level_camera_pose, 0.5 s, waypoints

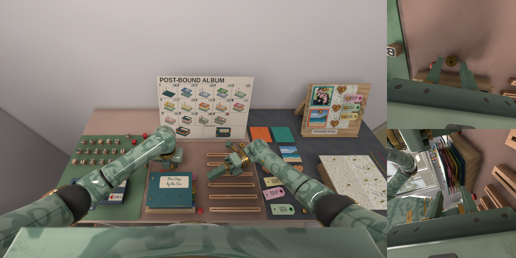R 65 597 207, -88 21 -42, 17 98 12, 37. L -99 656 278, -1 100 0, 100 1 -8, 37. Base. Head 0 54. Camera 1472, 0 81 58, 100 0 0
R516649302412521458517598512037 L475664320499600500600501492037 B500500500 E500500

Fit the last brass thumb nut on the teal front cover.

R527653314426555461544583534037 L475668320499600499600501495000 E501500
